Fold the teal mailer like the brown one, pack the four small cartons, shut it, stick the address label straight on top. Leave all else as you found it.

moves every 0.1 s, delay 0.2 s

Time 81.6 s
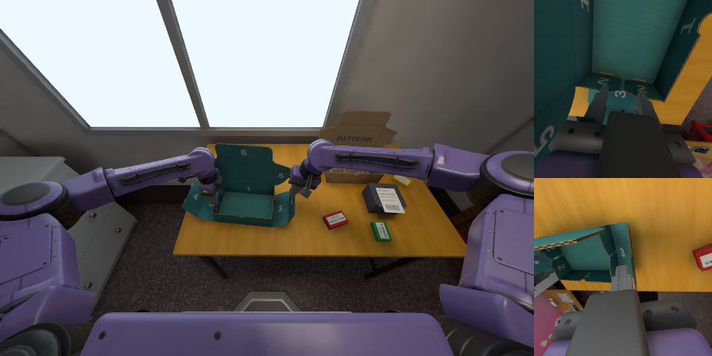C552 R522642343471596504595529491000e603562296 L448658349500600502490502400050e390579293 E500552

R499564502500499509500
R489554503500499508500
R488534503
hold
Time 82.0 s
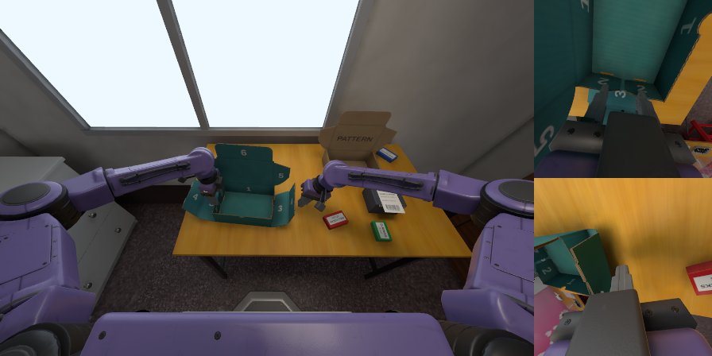C552 R532662341459591503591541492000e611574290 L448658349500600502490502400050e390579293 E500552

hold
hold
hold
R502494501501501508500
R503487500501501516529
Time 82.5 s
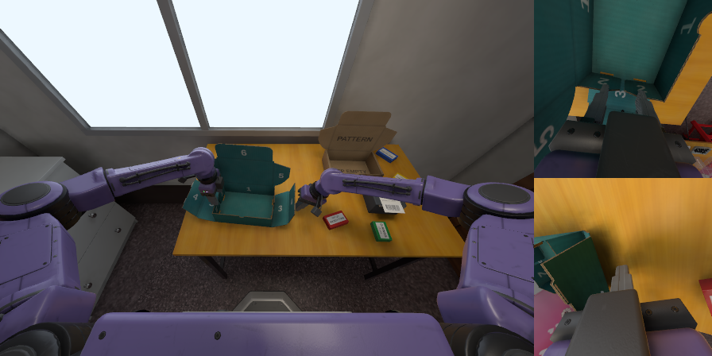C552 R530667342457590504590544492000e609579292 L448658349500600502490502400050e390579293 E500552

R502482501501501522500
R495481502502500522540
R483484505502500517524
R471488505501500511503
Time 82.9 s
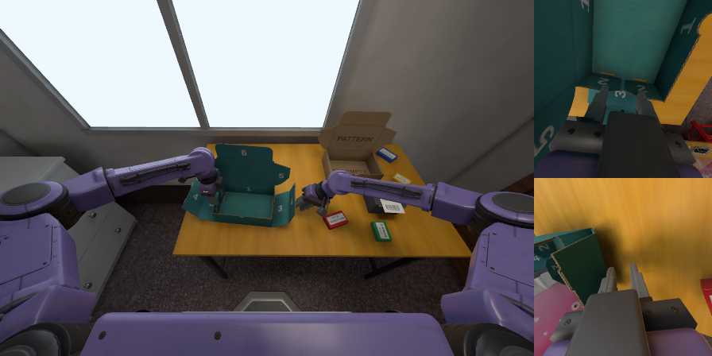C552 R531664341444583505582556492029e615581286 L448658349500600502491502400050e390579293 E500552

R463494506e487505514
R462500505499500501500e481502520
R463502505499500496500e478496523
R464501505499500492500e474488526
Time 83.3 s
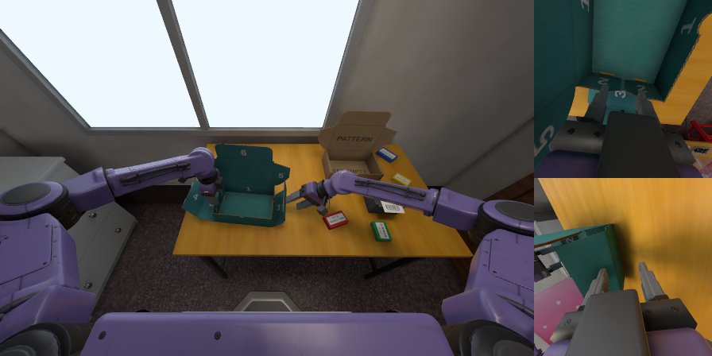C552 R523658342432573507572569493055e615584286 L448658349500600502491502400050e390579293 E500552

R466500505499500488500
R468501504498499484497
R470503504498499480500
R473506504498500478495
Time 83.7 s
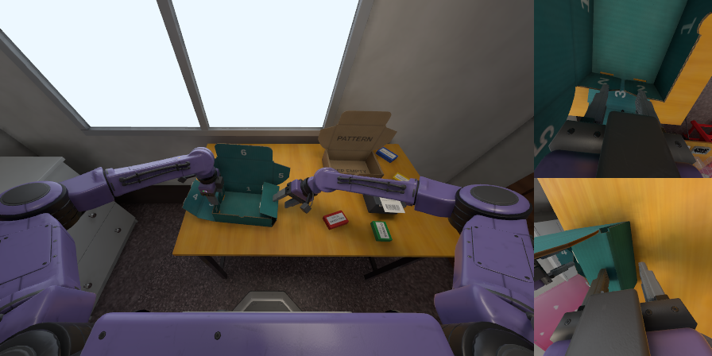C552 R511658343436577506577564493056e606581294 L448658349500600502491502400050e390579293 E500552

R480509504502501476500e448469524
R488512504507501475500e449468518
R496513504513502476500e451469513
R500515505517503477497
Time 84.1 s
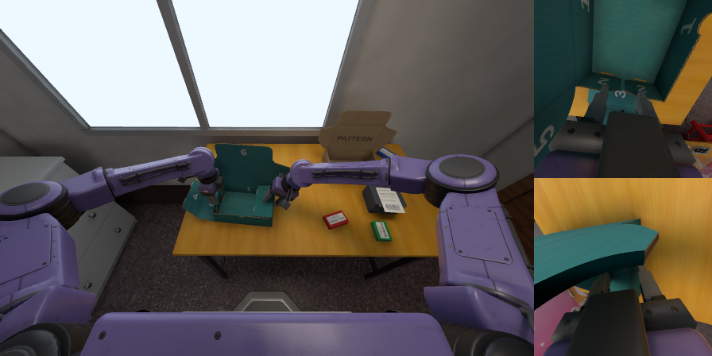C552 R502659344456590505590544492050e590571304 L448658349500600502491502400050e390579293 E500552

R502515507519503481500
R504516507520503484492
R506515508520503487500e463491502
R506514508520503488491e466499502
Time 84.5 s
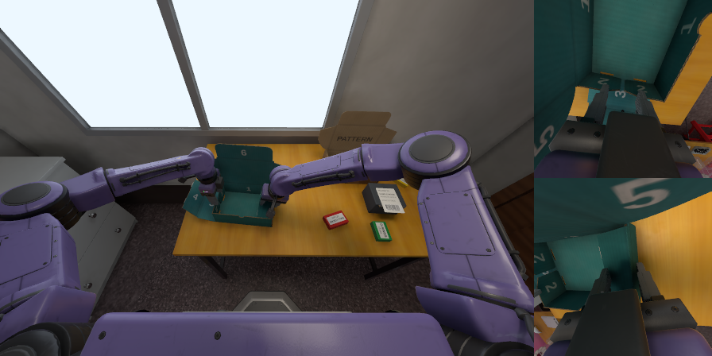C552 R501662344480596520597522494048e573560308 L448658349500600502491502400050e390579293 E500552

R506512509519504489500
R505510509517505489482
R508508507511504490500
R506507506505502491490 L499513501
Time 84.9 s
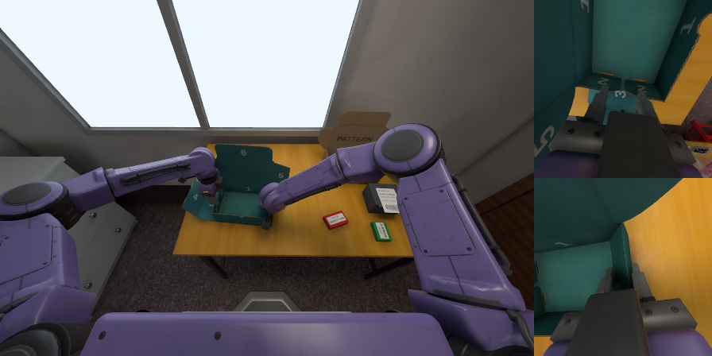C552 R503667347498589546600506494032e561558308 L448658349500600502491502400050e390579293 E500552

R506508505500501491491
R505508505499500492492
R503509505499500496500
R502510505500501499500
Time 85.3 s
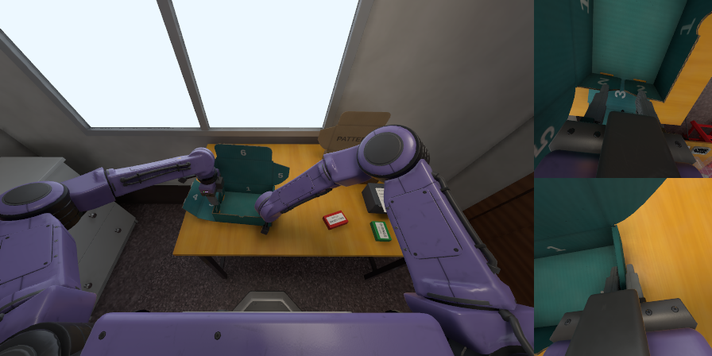C552 R506668348508584554600497491014e555558309 L448658349500600502491502400050e390579293 E500552

R500512505500501502500
R500514505500501503500
R499517505
R499521505499500502507
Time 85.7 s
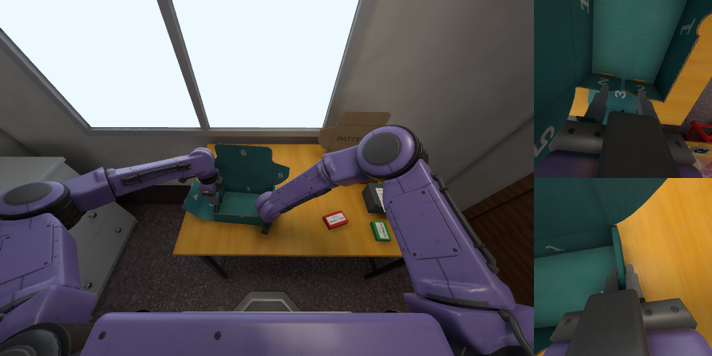C552 R506668348507584554600497491013e555558309 L448658349500600502491502400050e390579294 E500552

R499524504
R499526504
R500521504
R499520504
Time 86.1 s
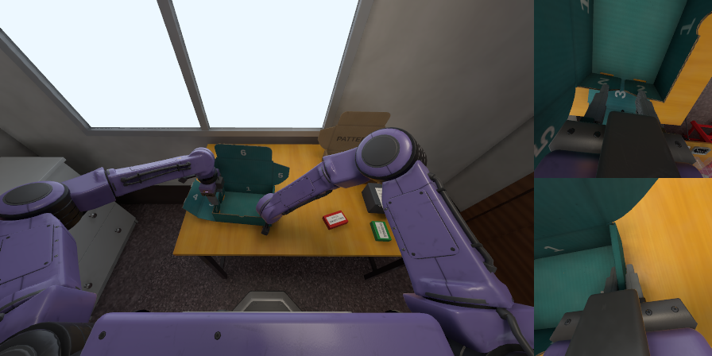C552 R506670348505583555600500491014e555560310 L448658350500600502491502400050e390579294 E500552

hold
hold
R500511505
R500506505
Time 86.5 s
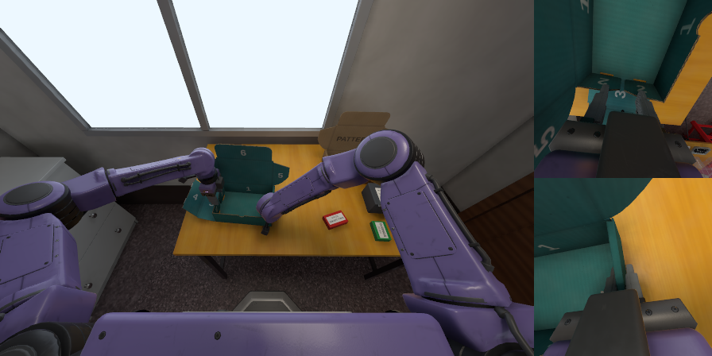C552 R505672348505585553600500490014e555561310 L448658350500600502491502400050e390579294 E500552

R500505505
hold
hold
hold
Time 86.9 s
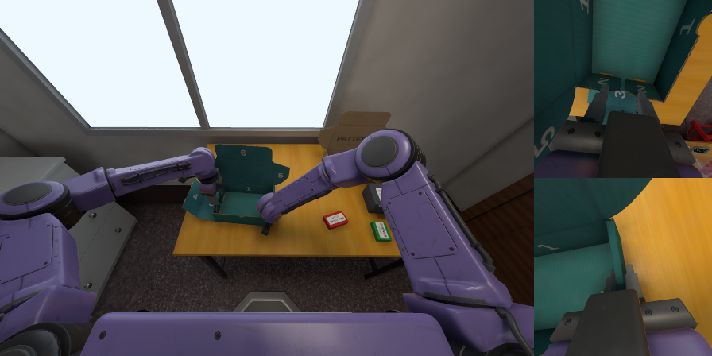C552 R506672347505585552600500490013e555560309 L448658349500600502491502400050e390579293 E500552

R501502505502499497490
R502499505502499494500
R502497505502499493500
R502496505502500494500
R501499504502500498500
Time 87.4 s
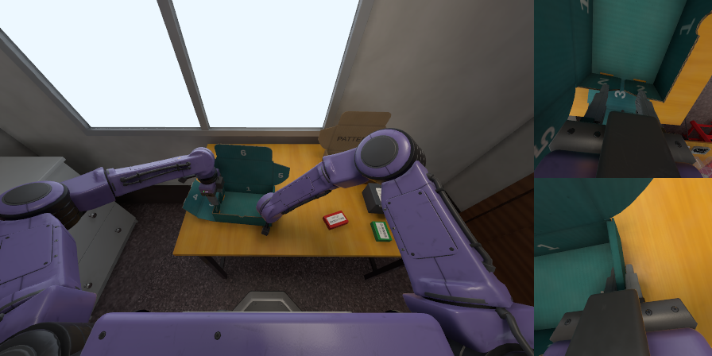C552 R506671347506585552600499491013e555560309 L448658349500600501491501400050e390579293 E500552

R500503504503500501500
R499508504503500503500
R499511504503500503508
R499512504e501511502
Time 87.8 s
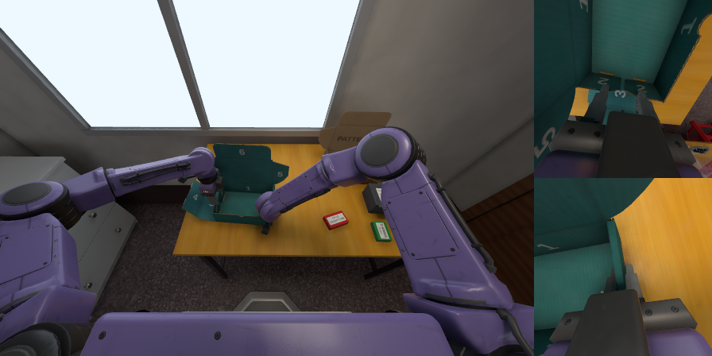C552 R506670347508585552600497491013e555559308 L448658349500600501491502400050e390579293 E500552

R499515504e498513502
R499517504e497514502
R500518504e496514502
R500518504
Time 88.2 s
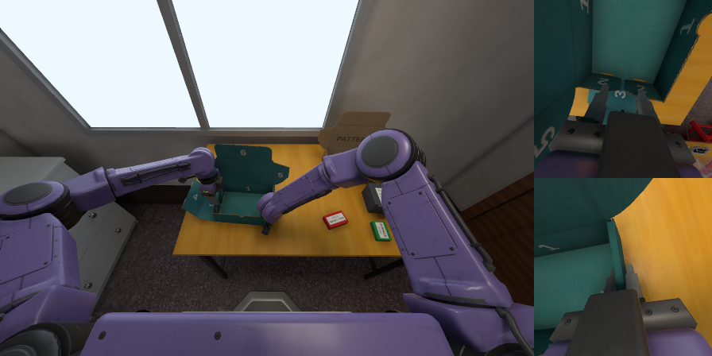C552 R506671348505585553600500491013e555561309 L448658349500600502491502400050e390579294 E500552

hold
hold
R501517504502500498490
R501516504502500497500
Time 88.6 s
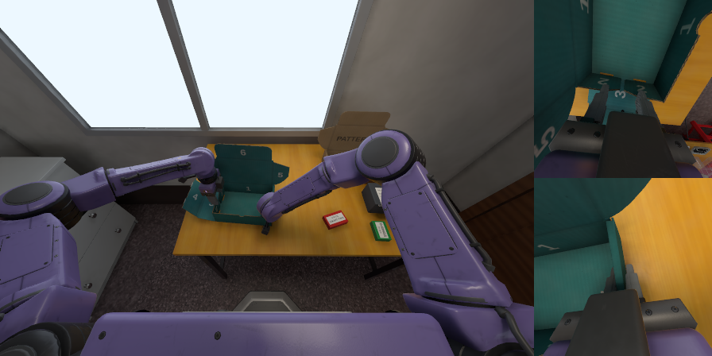C552 R505672348504585552600500491014e555561310 L448658350500600502491502400050e390579294 E500552

R502516504502500496500
hold
R502516504503500496500
R502516504503500496507
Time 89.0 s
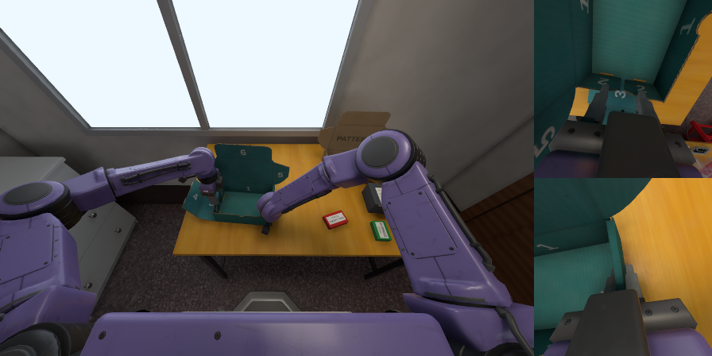C552 R506672348505585552600500491013e555561310 L448658350500600502491502400050e390579294 E500552

hold
R501517504
R501517504503501498500
R501517504503501499500
hold
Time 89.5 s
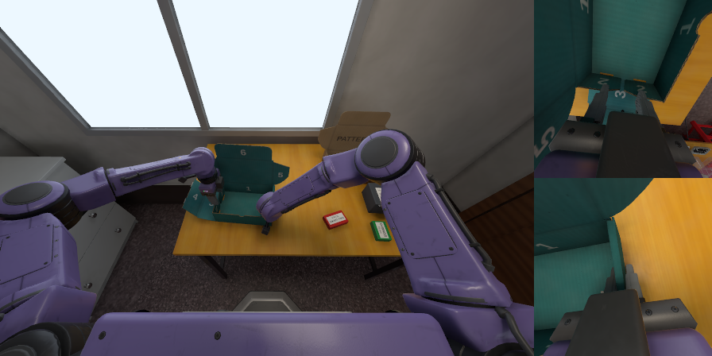C552 R506672348506585552600499491013e555561310 L448658350500600502491502400050e390579294 E500552

R500517504
hold
hold
R499503504499500500500
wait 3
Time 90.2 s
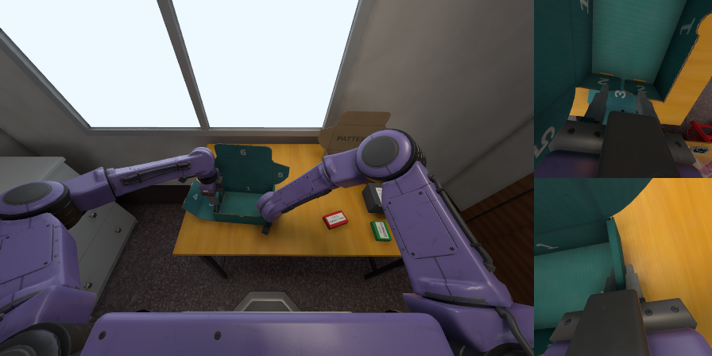C552 R506672347505586551600500491014e555561309 L448658349500600502491502400050e390579293 E500552

hold
R499502502500500500500
hold
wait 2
R499503503500500500510
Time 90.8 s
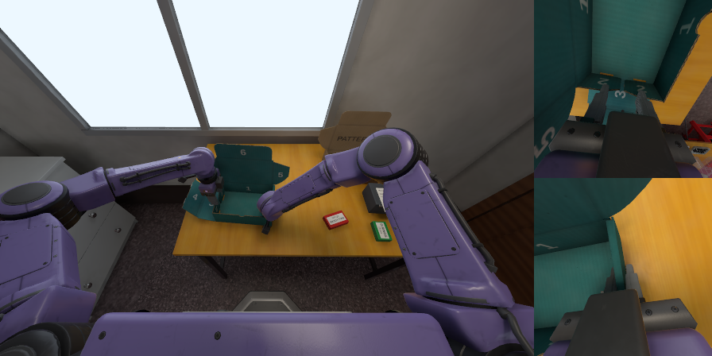C552 R506671347504586550600500491013e556560309 L448658349500600501491501400050e390579293 E500552

R501509504502500499500
R502516504505501498500
R502518504
R502518503503501498500
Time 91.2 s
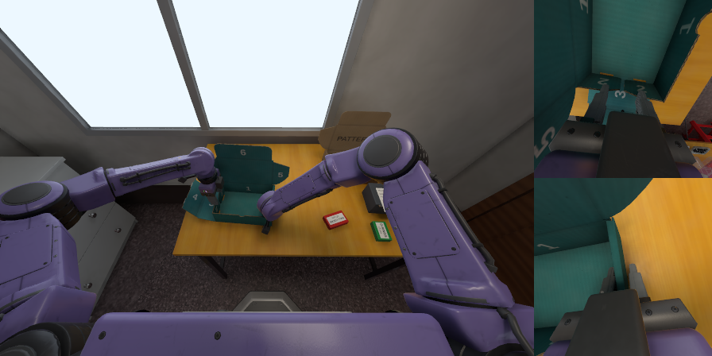C552 R506671348504586551600500491023e556560309 L448658349500600502491502400050e390579293 E500552

R502518503502500498490
hold
R503518504
hold
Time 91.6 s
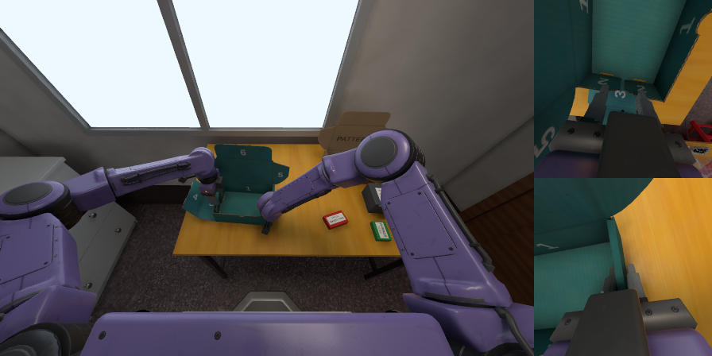C552 R505672348504586551600500492016e555561310 L448658349500600502491502400050e390579294 E500552

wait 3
R504510503504502496503
R504502503504502495500
R505497503503502493500
R505494503503501492492
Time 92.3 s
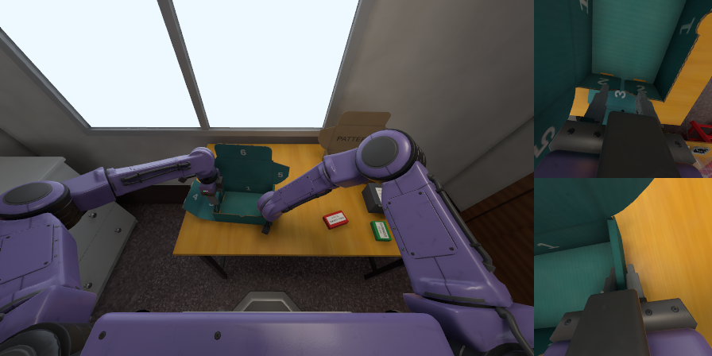C552 R505672348504586551600500492016e555561310 L448658350500600502491502400050e390579294 E500552

R504495503
R502497503502500496500
hold
hold
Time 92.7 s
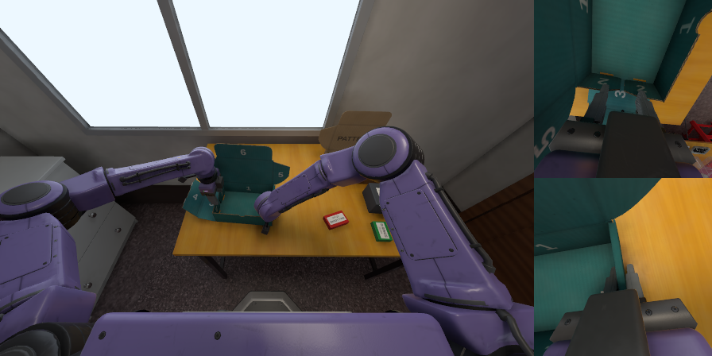C552 R507670347510585552599493491015e553558308 L448658349500600501491501400050e390579293 E500552

hold
hold
hold
R502502503501501498490
hold
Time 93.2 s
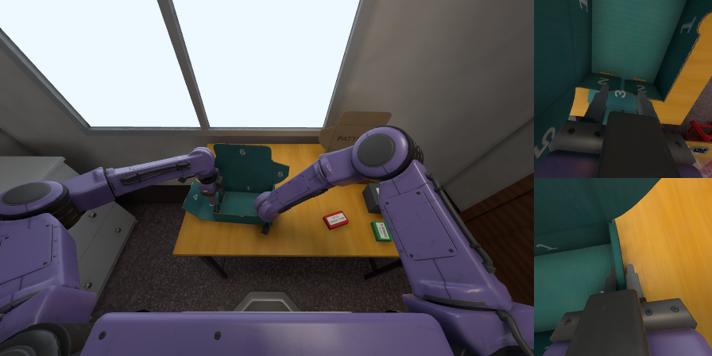C552 R507669348511584553599493491015e553558308 L448658349500600501491501400050e390579293 E500552

hold
R503503503500501497500
R503504503
R503505503
